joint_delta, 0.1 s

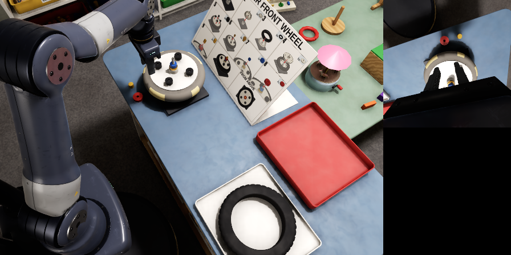R joints -39 34 75 0 72 39, 436 307 148, -1 0 -100, 0 100 0, 37. Torso joints 412. Base. Camera 249 -266 843, 24 41 -88, 86 -51 0

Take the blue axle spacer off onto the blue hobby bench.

R537536399499566464500 B500500500
